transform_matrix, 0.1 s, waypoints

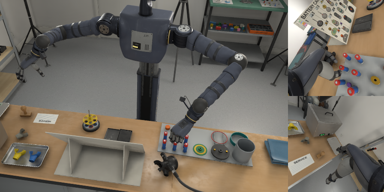R 440 -541 234, 0 0 -100, 65 -76 0, 96, tips 15 -12 123, 21 106 124, 4 106 125, -13 107 122, -28 104 102. L 527 304 97, 0 0 -100, -76 65 -1, 16, tips 15 -25 125, 15 -68 125, 6 -43 74, -10 -40 66, -21 -39 59. Base. Camera 1375 335 1112, -73 -18 -66, -26 96 3
right matrix: 0.764 0.645 0.001 0.440 0.645 -0.764 -0.003 -0.541 -0.001 0.003 -1.000 0.234; gripper: 0.096; thumb: 0.015 -0.012 0.123; index: 0.021 0.106 0.124; middle: 0.004 0.106 0.125; ring: -0.013 0.107 0.122; little: -0.028 0.104 0.102
left matrix: -0.647 -0.762 0.004 0.527 -0.762 0.647 -0.005 0.304 0.001 -0.006 -1.000 0.097; gripper: 0.016; thumb: 0.015 -0.025 0.125; index: 0.015 -0.068 0.125; middle: 0.006 -0.043 0.074; ring: -0.010 -0.040 0.066; little: -0.021 -0.039 0.059
base: 0.000 0.000 0.000

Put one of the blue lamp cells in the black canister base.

right matrix: 0.764 0.645 0.001 0.441 0.645 -0.764 -0.004 -0.542 -0.002 0.003 -1.000 0.234
left matrix: -0.646 -0.763 0.004 0.525 -0.763 0.646 -0.005 0.304 0.001 -0.006 -1.000 0.077; gripper: 0.012; thumb: 0.015 -0.030 0.125; index: 0.015 -0.065 0.125; middle: 0.007 -0.043 0.073; ring: -0.010 -0.040 0.065; little: -0.021 -0.039 0.057
